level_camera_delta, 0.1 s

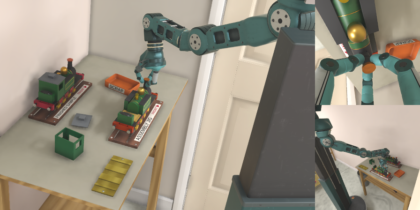R 66 874 1587, -12 96 25, -42 -28 86, 13, tips 0 -15 152, 12 7 152, -13 7 153. Base. Camera 1013, 7 52 85, 99 -12 0

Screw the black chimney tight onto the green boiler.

R500499500500558500487t500511495i487493492m515491491
